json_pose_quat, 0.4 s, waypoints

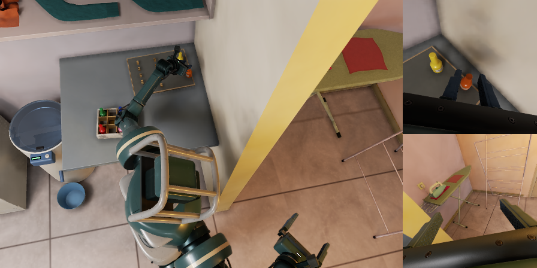R 353 -315 485, 91 24 -33, 24 -97 -5, 110. L 481 629 126, 73 25 -64, 31 -95 -1, 32. Base. Camera -42 -220 1433, 27 33 -91, 85 -52 6
{"right": {"position": [0.353, -0.315, 0.485], "rotation": [0.090, -0.812, -0.084, -0.571], "gripper": 0.110}, "left": {"position": [0.481, 0.629, 0.126], "rotation": [0.070, -0.894, -0.143, -0.418], "gripper": 0.032}, "base": [0.000, 0.000, 0.000]}

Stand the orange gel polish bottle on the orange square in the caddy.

{"left": {"position": [0.501, 0.633, 0.081], "rotation": [0.065, -0.895, -0.141, -0.419]}}
